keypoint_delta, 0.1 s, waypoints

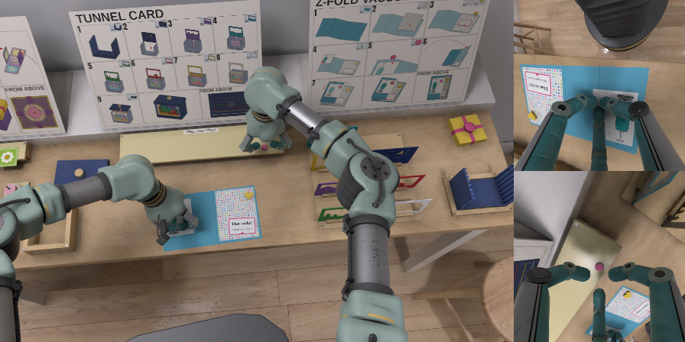R 19 1013 507, 0 100 0, 10 0 -100, 30, tips 0 -23 133, 20 11 132, -20 11 132. L -172 1065 312, 32 94 -13, -76 17 -63, 5, tips 0 9 145, 11 -6 146, -9 -6 145. Base. Camera 1081, 0 92 39, 100 0 0

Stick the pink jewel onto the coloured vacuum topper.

R500510500500499506501500497t500500500i500500500m500500500 L500500500491503491510499506t500510505i500500500m491499504 B501499500
